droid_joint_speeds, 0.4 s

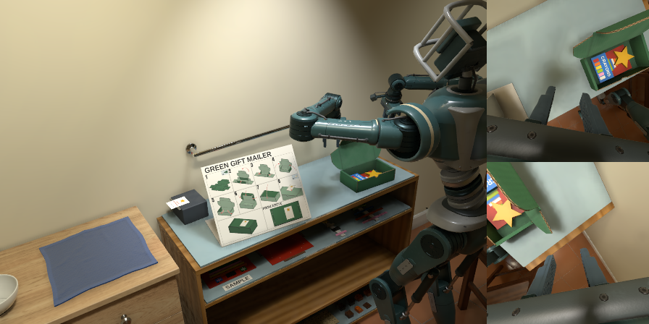R joints 80 44 -79 102 72 -91 -11, 504 -196 978, 20 -5 -98, 91 -36 21, 40. L joints 98 53 -99 115 88 -71 23, 451 173 1001, 20 -19 -96, -64 -77 2, 40. Torso joints 423. Base. Camera -776 1234 1765, 79 -42 -46, -50 -86 -7

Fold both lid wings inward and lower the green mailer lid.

[-0.18, -0.18, 0.17, -0.58, 0.66, 0.09, -1.04, 0.64, -0.17, -0.48, 0.01, -0.75, 0.39, -0.05, -1.51, 0.64, 0.002, 0.000, 0.000, 0.000]
